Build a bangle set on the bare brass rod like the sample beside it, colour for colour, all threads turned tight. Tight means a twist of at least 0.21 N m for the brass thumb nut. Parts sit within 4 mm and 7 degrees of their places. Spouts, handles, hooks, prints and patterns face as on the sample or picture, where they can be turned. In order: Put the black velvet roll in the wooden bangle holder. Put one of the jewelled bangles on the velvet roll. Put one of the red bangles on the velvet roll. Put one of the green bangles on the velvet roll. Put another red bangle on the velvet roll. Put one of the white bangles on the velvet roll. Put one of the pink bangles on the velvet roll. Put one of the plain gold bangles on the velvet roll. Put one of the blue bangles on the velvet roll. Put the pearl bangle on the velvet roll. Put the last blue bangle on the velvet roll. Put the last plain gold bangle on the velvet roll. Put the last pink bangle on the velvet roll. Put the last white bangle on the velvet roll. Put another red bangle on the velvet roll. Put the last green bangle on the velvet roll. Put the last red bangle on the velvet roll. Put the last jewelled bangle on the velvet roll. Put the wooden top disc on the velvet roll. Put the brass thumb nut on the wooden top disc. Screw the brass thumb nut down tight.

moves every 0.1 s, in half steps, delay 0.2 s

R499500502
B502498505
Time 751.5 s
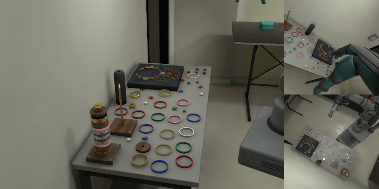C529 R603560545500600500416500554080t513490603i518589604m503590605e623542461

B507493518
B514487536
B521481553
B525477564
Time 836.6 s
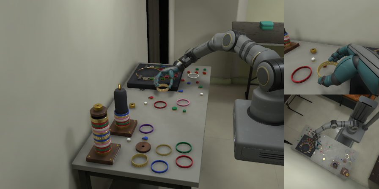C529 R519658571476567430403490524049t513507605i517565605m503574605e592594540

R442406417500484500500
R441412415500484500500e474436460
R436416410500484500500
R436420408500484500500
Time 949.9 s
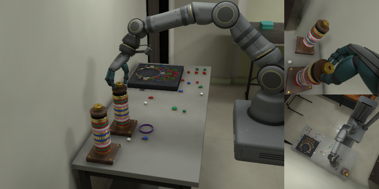C529 R475624504500600501430501428031t513517604i518561605m503561605e567568507

R503502503498468499500t500504500i500496500m500496500
hold
Rt500504500m500496500
Rt500502500i500499500m501500500
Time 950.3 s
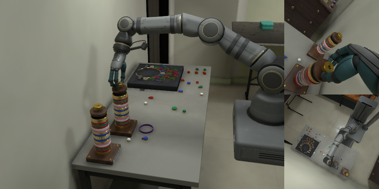C529 R476624505500600500455500411025t513520604i518558605m503558605e560579508

R499498502500512500500t500507498i499496499m501499499
R500498500500546500500t501512497i499493498m500497499
R500498500500582500500t501512497i499492498
R501500498500612500500t501513497i500491498m500496499
R501500498500624500500
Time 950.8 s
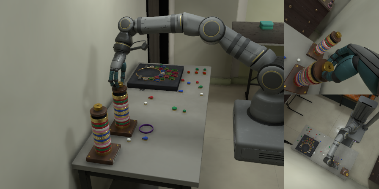C529 R476624505500600500443500418023t513522604i518557605m503557605e565571508

R500502500500630500500
R500502500500630500500t503513496
R500502500500628500500
R500500500500626500500
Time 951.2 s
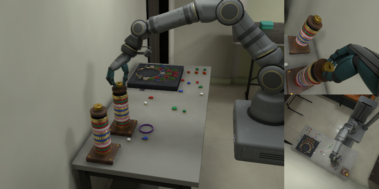C529 R476624505501600500402501479022t511522604i518557605m503557605e575556496

R498500499502626501500
R498498501502628499500
R498498501504632499500
R498498501504632499500
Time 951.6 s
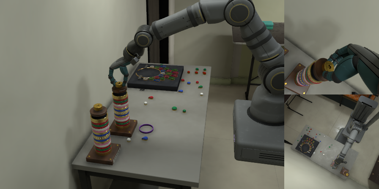C529 R476624505500600498415501552022t512523604i519558605m503557605e572555477

R498498501504630499500
R497498503502624501500t502512497
R499500502502602499500t501506499i499496499m500499500
R499500502502570499500t501501500i500501500m500501500
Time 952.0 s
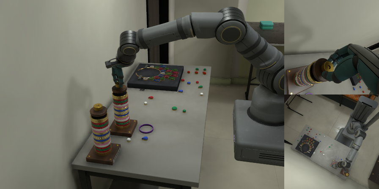C529 R475624505500600499477501597022t512522604i519557605m503556605e559569468

R499500502501518498500t501500500i500502500
R499498502500464500500t501499500i500502500m500502500
R502498501498420499500t501499500i500503500m500503500
R504500499500392500500t501498500i500504500m500504500
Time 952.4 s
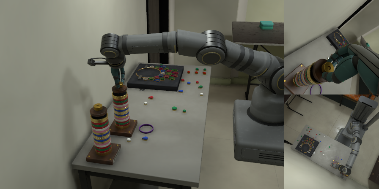C529 R475624505500600500512500599025t511520604i518558605m503557605e554577469

R504500499500378500500t501495500i500506500m500505500
R502502499500368500500m500505500
R502502501498366499500
R502502501498368499500
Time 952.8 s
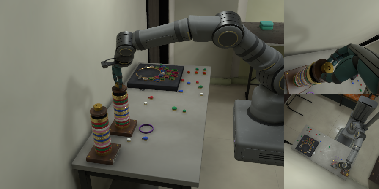C529 R475624505500600500450500587033t513517604i518563605m503562605e568559471

R501498502499370502500
R501498502499370502500
R499496504499368502500
R499496504498366501500
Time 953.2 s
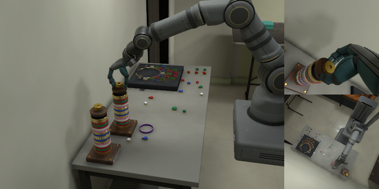C529 R476625504501600501403501525038t513514604i518565605m503565605e575554488

R497494503496364501500t500502500i499499500m500499500
R499496504494370500500t500506500i499493500m500493500
R498496506494378500500i500490500m500490500
R500500506496402501500i500495500m500496500
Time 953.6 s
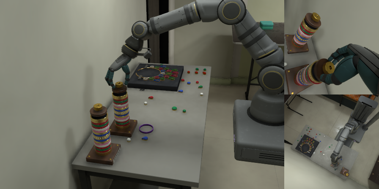C529 R476624504501600502415502447036t513515604i518564605m503564605e570564505

R503502505498440499500t500504500i500495500m500496500
Rt500499500i500499500m500499500
Rt500504499i500495499
Rt500509498i500492498m500497499
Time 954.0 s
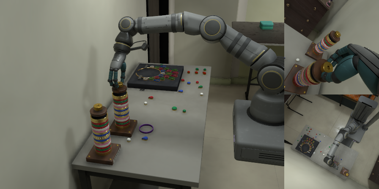C529 R475624505500600500454500411025t513520604i518558606m503557605e560579508

Rt501512497i499490497m500496498
R499500502500518500500m500495498
R499498502500554500500t501511497i499490497m500494498
R499498502500590500500
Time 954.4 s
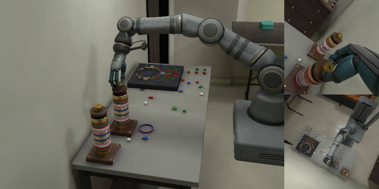C529 R476624505500600500453500412022t513522604i518557605m503557605e560578508

R502500501500614500500m501495499
R502500501500626500500
R501502502500630500500
R501502502500630500500
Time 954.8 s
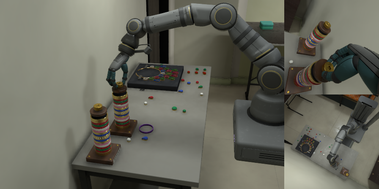C529 R476624504501600500411501454022t513522604i518556605m503556605e572561503

R501502502499628502500
R502500501502628501500
R501500502502628501500
R499500502502630501500
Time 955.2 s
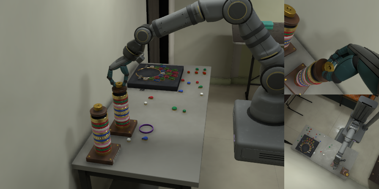C529 R475625504501600499404501529022t513522604i518557605m504557605e574554485

R499500502502632501500
R499498502504632501500
R499498502502630499500
R499498502502622499500t500510498i500492498m500496499
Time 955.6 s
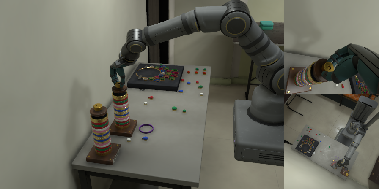C529 R475624505500600499453501588022t514521604i518556605m504556605e566561470

R502500501502596499500t500504499i500497499m500499499
R502500499502560501500t501500500i500501500m500501500
R502500501500504500500t501499500i500502500m500501500
R502498501500452500500t501498500i500502500m500502500
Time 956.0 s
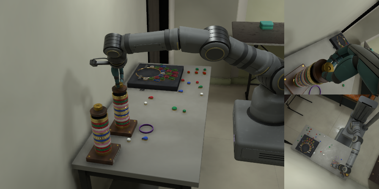C529 R475624505500600500513500599023t513521604i518557605m504557605e553579470

R502498501500414500500t501498500i500503500m500502500
R504498499500388500500t500496500i500505500m500505500
R504500501498374499500t499495500i499506500m500506500
R504500499498366499500t499495500
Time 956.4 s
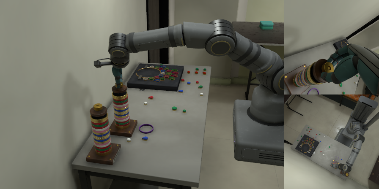C529 R475624505500600500474500596029t514518604i518560605m504560605e561566468

R502502501498364499500t499498500
R502500501499368502500i500501500
R501498502499372502500
R499496504499372502500
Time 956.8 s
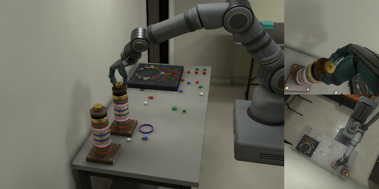C529 R476625504502600500412502547037t513514604i517564605m504564605e573554479

R499496504498368501500t500502500i500498500m500498500
R497494503498364501500t500505500i500493500m500495500
R499494504495366503500i500490500
R500494506495404503500t500504500i500496500m500495500
